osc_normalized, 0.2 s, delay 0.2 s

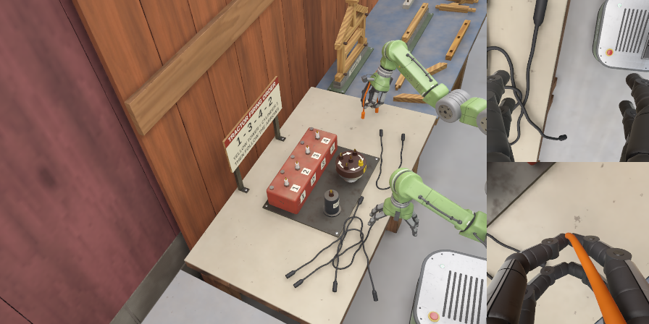R 565 -388 117, 29 27 -92, 66 -76 -1, 0, tips 19 -5 147, 18 7 147, -18 5 144, -18 -5 143. L 357 136 65, 9 -8 -99, -99 -6 -8, 126, tips 18 74 147, 18 -74 147, -18 -74 147, -18 74 147. Base. Camera 271 1082 1423, 38 -57 -73, -90 -39 -16

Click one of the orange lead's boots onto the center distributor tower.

[0.040, -0.005, -0.120, -0.061, 0.120, -0.174, 0.99, 0.000, 0.000, 0.000, 0.000, 0.000, 0.000, 0.000, 0.000, 0.000, 0.000, 0.000, 0.000, 0.000, 0.000, 0.000, 0.000, 0.000, 0.000, -1.00, 0.000, 0.000, 0.000, 0.000, 0.000, 0.000, 0.000, 0.000, 0.000, 0.000, 0.000, 0.000, 0.000, 0.000, 0.000]
